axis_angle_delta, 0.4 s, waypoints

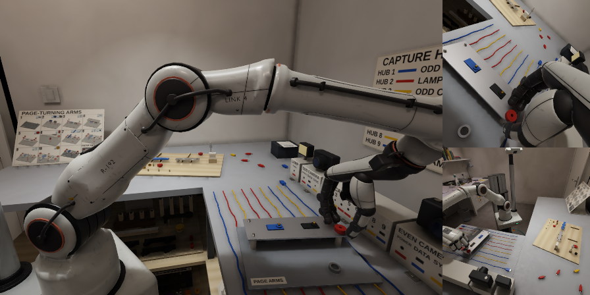R 498 -417 71, 0 1 -100, 50 86 1, 33, tips 21 39 177, 34 94 178, 9 93 178, -14 57 93, -30 56 84. Base. Camera -17 -500 380, 71 65 -27, 67 -74 0

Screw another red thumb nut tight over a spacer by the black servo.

position: -0.2 -0.1 -1.0; rotation: 0.00 0.81 -0.58 0.1; gripper: 2.3; thumb: 0.0 0.6 -0.1; index: 0.0 -0.5 -0.1; middle: 0.0 -0.3 -0.1; ring: 0.0 0.0 0.0; little: 0.0 0.0 0.0
base: 0.0 0.0 0.0
